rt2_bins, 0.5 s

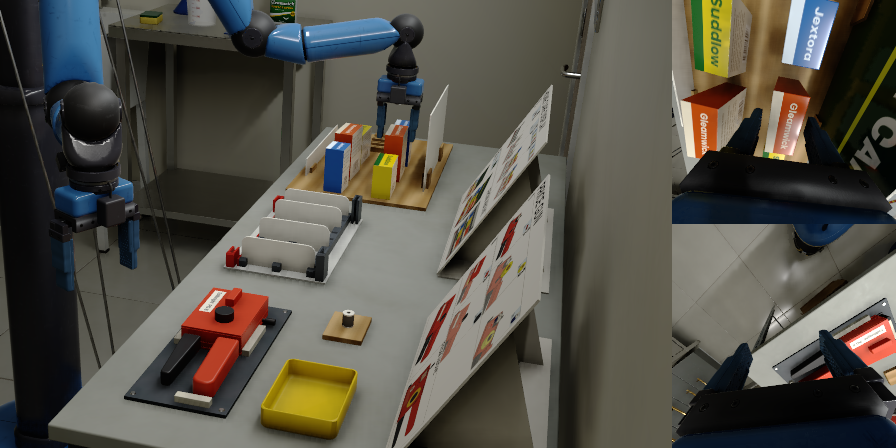R 281 -558 125, 0 -1 -100, 48 88 0, 94. L 572 319 107, -1 0 -100, 100 0 -1, 59. Base. Camera 805 -1631 683, -17 91 -38, 98 20 6

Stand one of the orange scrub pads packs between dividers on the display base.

0 128 128 128 128 128 128 0 128 128 126 128 128 126 156 128 128 128
